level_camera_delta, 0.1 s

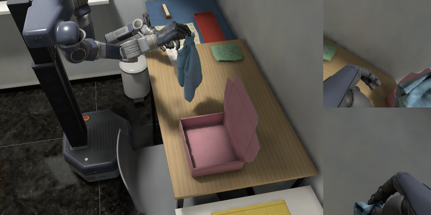R 94 725 980, 84 47 27, 44 -88 15, 0, tips 13 38 124, 25 49 125, 6 53 126, -10 43 56, -22 42 51. L 32 931 1149, 25 14 -96, -97 0 -26, 52, tips 15 -13 124, 23 -80 126, 6 -81 126, -10 -40 66, -22 -39 60. Base. Camera 1996, -1 78 63, 100 1 0

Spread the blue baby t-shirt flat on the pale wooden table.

R500500500t507542475i492479488m499479487r500500500l501500500 L500500500500500500499t500499500i500501500r500500500l500500499 B500500500
